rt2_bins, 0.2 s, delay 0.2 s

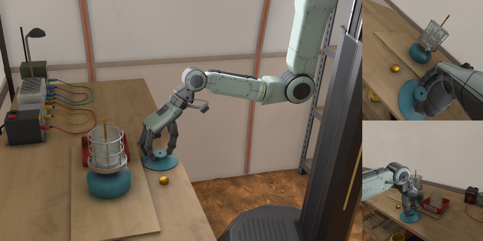R 518 139 35, 0 0 -100, 88 47 0, 40, tips 20 27 148, 31 86 150, 8 86 150, -13 49 75. Base. Camera 406 1183 698, 4 -89 -46, -100 -6 2

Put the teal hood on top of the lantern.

0 128 128 133 128 128 128 200 128 128 128 128 128 128 128 128 128 128 128 127 128 128 128
